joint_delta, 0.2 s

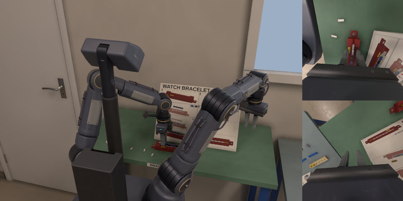R joints 32 8 7 77 -19 87 -1, 383 -473 180, 0 0 -100, 41 91 0, 23. L joints -44 37 5 97 -18 62 -30, 347 -80 47, 0 0 -100, 100 0 0, 23. Torso joints 484. Base. Camera -766 -379 887, 84 27 -47, 29 -96 -3

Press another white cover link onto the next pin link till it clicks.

R500500500501500499500500 L500497501497501506499500
